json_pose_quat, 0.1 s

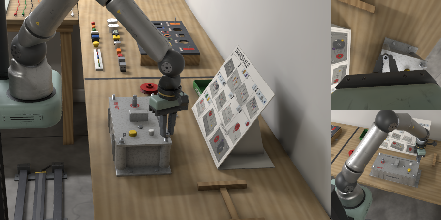R 460 -328 133, 0 0 -100, -93 -38 0, 16. Camera 173 -1766 957, 17 87 -46, 99 -16 6
{"arm": {"position": [0.460, -0.328, 0.133], "rotation": [0.000, -0.830, 0.558, -0.002], "gripper": 0.016}}

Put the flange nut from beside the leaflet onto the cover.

{"arm": {"position": [0.460, -0.328, 0.127], "rotation": [0.001, -0.830, 0.558, -0.003], "gripper": 0.000}}
